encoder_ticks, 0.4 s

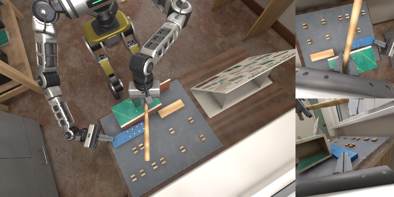R joints 35 36 -40 44 -24 60 -116, 584 -255 38, 59 81 -3, 81 -59 1, 1. L joints 88 6 -79 68 -108 83 33, 569 -35 208, 32 -15 -94, -46 -89 -1, 12. Torso joints 391. Base. Camera 754 -88 806, -33 11 -94, 47 88 -6
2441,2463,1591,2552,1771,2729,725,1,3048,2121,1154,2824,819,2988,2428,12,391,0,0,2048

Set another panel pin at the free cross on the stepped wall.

2428,2468,1588,2573,1767,2716,728,0,3049,2121,1154,2823,819,2989,2428,0,391,0,0,2048
